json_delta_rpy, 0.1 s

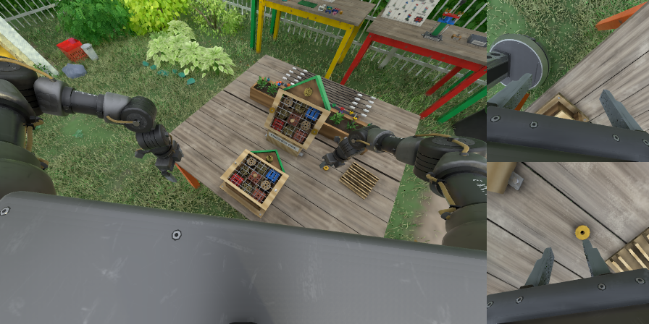R 568 -385 78, 11 3 -99, 32 -95 1, 48. L 390 325 231, 0 0 -100, 100 7 0, 110. Base. Camera 115 8 847, 48 6 -88, 12 -99 0

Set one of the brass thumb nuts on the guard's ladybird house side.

{"right": {"position": {"x": 2.8, "y": -6.7, "z": -9.8}, "rotation": {"roll": 0.3, "pitch": -0.2, "yaw": -2.1}}}
